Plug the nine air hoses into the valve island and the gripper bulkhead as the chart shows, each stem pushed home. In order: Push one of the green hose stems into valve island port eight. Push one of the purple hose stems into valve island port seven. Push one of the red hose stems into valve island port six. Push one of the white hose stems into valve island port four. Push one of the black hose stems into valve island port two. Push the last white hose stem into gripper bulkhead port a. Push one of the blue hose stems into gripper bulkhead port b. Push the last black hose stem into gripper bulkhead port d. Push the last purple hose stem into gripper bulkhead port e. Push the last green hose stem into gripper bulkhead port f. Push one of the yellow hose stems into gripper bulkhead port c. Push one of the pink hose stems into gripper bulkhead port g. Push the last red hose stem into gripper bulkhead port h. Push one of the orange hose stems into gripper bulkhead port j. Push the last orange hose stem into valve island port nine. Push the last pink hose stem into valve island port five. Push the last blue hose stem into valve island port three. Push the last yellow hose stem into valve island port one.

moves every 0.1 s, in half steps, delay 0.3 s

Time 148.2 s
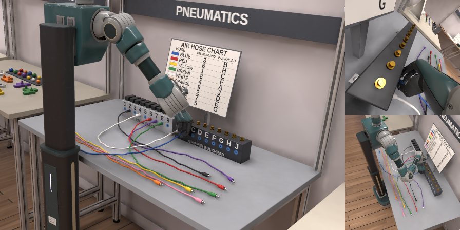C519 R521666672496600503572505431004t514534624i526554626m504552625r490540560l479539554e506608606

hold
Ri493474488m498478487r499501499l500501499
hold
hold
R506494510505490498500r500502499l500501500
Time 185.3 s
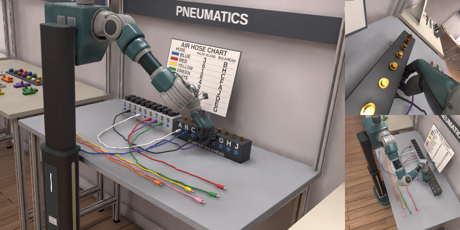C519 R544665653497600505573506432006t515536624i522558625m507556626r490542556l478542551e509597589

R491484491t499482501i501516501m500518501r500500503l500499503
R484470487i500509500m500509501r500500502e510476483
R474456476500502500500t500496500i499503500r500500502l500500502
R465448464498508499500t500501500r500500502l501500502
R456450448498516499500
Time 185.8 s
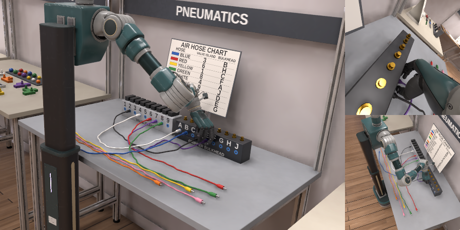C519 R543664652497600505572506431034t515523624i525571625m507571625r490541563l478540556e509596588

R454456431500524500500r500499501l501500502
R467472411500532500500
R487488396497542501500l500500501
R504500386497546501500
R515508378497548501500
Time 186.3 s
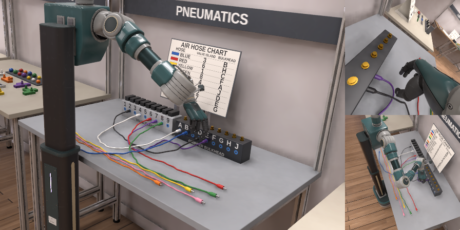C519 R534652640498600505564505424040t515520624i524574625m507575625r490541566l479539558e509586577

R520510374496548500500e439488445
R522510375497548498500e440494455
R522512375497548498500e444498464
R521512376496548500500e450504474
R521510376496546500500e460504482
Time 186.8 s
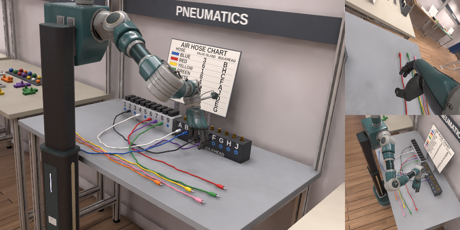C519 R536652609499600505528505404040t515520624i524574625m507575625r490540566l479539559e496579560

R522512379498548499500e472504489
R519514384498550499500
R518518398496548500500
R513532427496536500500
R508544456498520499500
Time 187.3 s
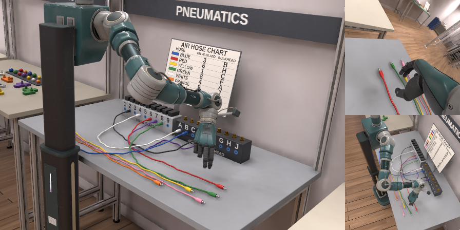C519 R543655574501600503483503402040t515520624i524574625m507575625r490540566l479539559e483579553

R503546483498510499500
R499540497498508499500
R500522504
hold
hold
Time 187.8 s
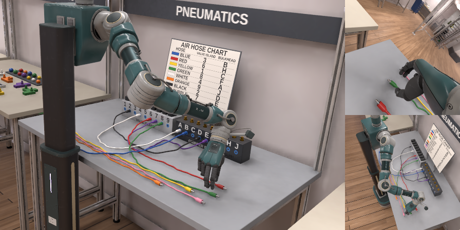C519 R546665556501600501455502411040t515520624i524574625m507575625r490540566l479539559e483585556

hold
R497500501
R499502502t500502500i500497500m500497500
R501510503499500502500t500505500i500495500m500495500e514500508
R503518504i500495500m500495500
R503522504t500504500i500495500m500495500
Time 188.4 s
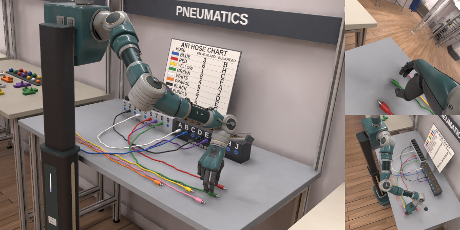C519 R546668556501600501454502411040t515520624i524574625m507575625r490540566l479539559e484586557

R501522503t500504500i500495500m500495500
R497518501t500504500i500495500m500495500
R497514501t500504500i500495500m500495500
R499508502t500504500i500495500m500495500
Rt500504500i500495500m500495500
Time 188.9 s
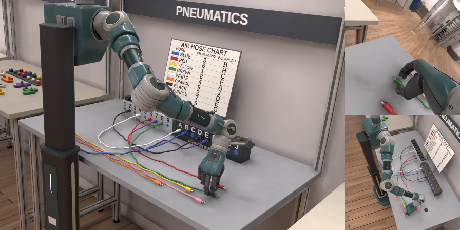C519 R547673557500600501454501411027t515525624i524567625m507567625r490540566l479539559e486588559

Rt500504500i500495500m500495500
Rt500505500i500495500m500495500
Rt500506500i500494500m500494500
Rt501502500i500496500m500494500
R496504500t501505499i499498499m500498499
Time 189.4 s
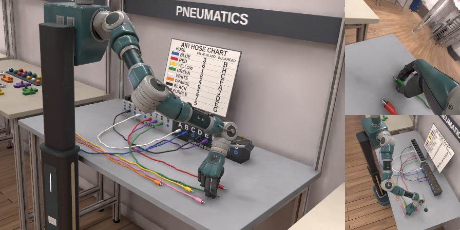C519 R547675557501600501454501411015t515530625i524559626m507559625r490540566l479539559e487589560

Rt502513496i499496498m499497497r500501498l500500499
Rt502520494i498494497m499495496r500500497l501500497
Rt502520493i499492497m499493496
R496502500t502519494r500500497l501501497
R496494500r500500497
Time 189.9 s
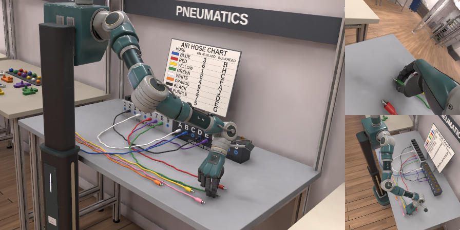C519 R547675557501600501454501411010t514530625i524556626m507555625r490540566l479539559e486589560

R496484503i498492497l500500498
R496468511498498499500r500500497l500500498
R494456519498494499500
R490448534500488500500r500501497l500501498
R488446546502482501500e498474483
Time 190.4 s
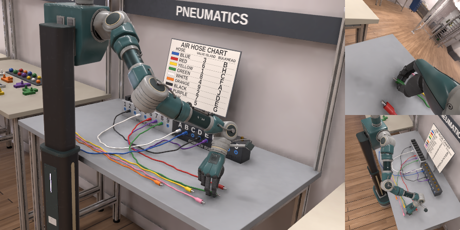C519 R547674557500600501454501411009t514532624i524556625m506556625r490540561l479540555e486588559

R486452558502476501500e499476486
R484466566502470501500r500501498l500501498e505480491
R481482574502462501500
R481496579502454501500
R480502581502450501500r500502499
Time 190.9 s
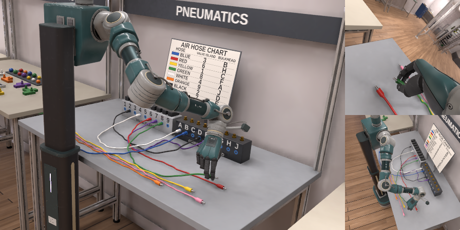C519 R544660566501600501466501406009t514532624i524556625m506556625r490541558l478541552e484582555

R479502582502452501500
R481504583502452501500e529488509
R481504583502452501500e534488512
R479502582503452502500e535490515
R479502582503452502500
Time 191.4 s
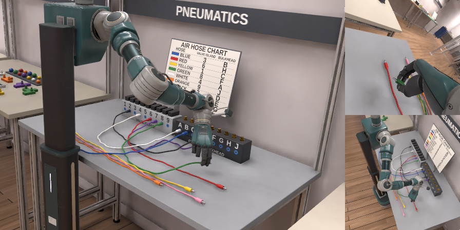C519 R539658587500600502507502400009t514532624i524556625m506556625r490543556l478541551e486580554

R480504581502452501500
R482504582502452501500
R488504578501454503500e542496531
R497506576503458504500e542498532
R516508573503474502500e534514537
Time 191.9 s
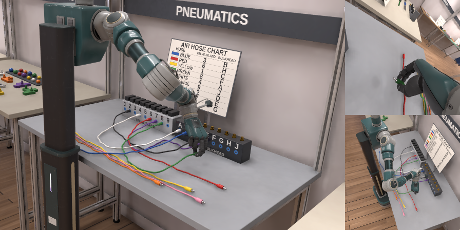C519 R534660609498600503551504414009t514532624i524556625m506556625r490543555l478541551e496577559

R534512567503490499500e524534543
R547512563501496498500e519542547
R549514560e515542547
R545512550503498499500
R535508540
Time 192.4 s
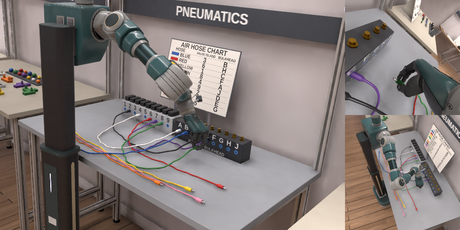C519 R537662630496600503574505433009t514532624i524556625m506556625r490543555l478541551e506581569

R516504520
R503500506
hold
hold
R504500505500502500500
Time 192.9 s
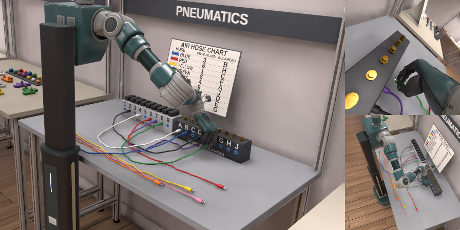C519 R548665642496600504575506434009t514532624i524556625m506556625r490543555l478541551e508590580

R512500511500504500500
R513500514500504500500
R509500512
R509500509
R506498506
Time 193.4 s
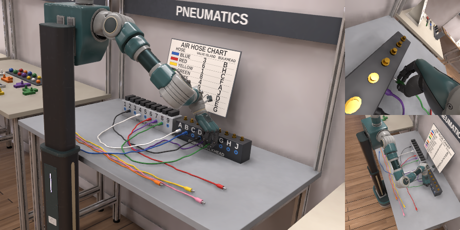C519 R549665643496600504574506433009t514532624i524556625m506556625r490543555l478541551e509591581

hold
R499498502
hold
hold
R505500512502504497500t504521493i498490496m499491496
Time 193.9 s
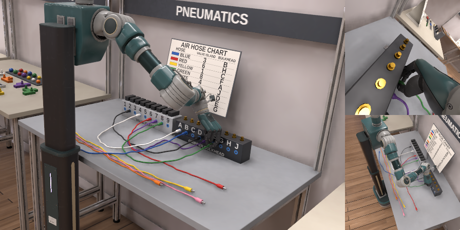C519 R551665645496600504574506433009t514532624i524556625m506556625r490543555l478541551e509593584

R512498520506510494500t505526490i497488495m499488495
R510498519t506527490i497487495
Rm500487494
hold
hold
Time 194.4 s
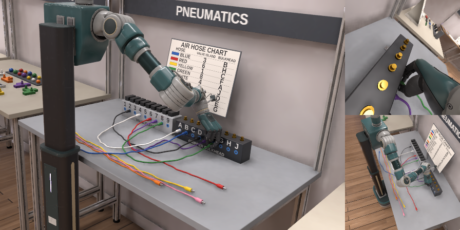C519 R552665647498600506571506430008t512533624i524555625m506556625r490543555l478541551e509595585

R501498503499496502500t506520493i498490496m499490495
R497500496495492504500t502507498i500497499m499497499
R490502494t499500500i500501500m500501500
R484504491t499499500i500501500m500502500
R486504492t499499500i499501500m500502500
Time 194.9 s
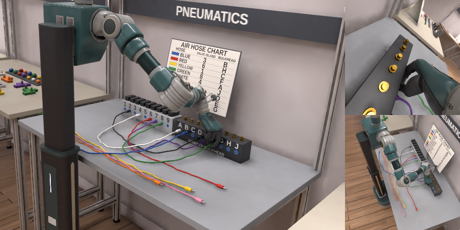C519 R552665647498600506571506430008t512533624i523555625m507556626r490543555l478541551e509595586

Rt499498500i499501500m500502500
Rt499496500i500503500m500504500
Ri500503499
Rt500499500i500503500m500503500r500499501l500499501
Rt502502500i500502500r500499502
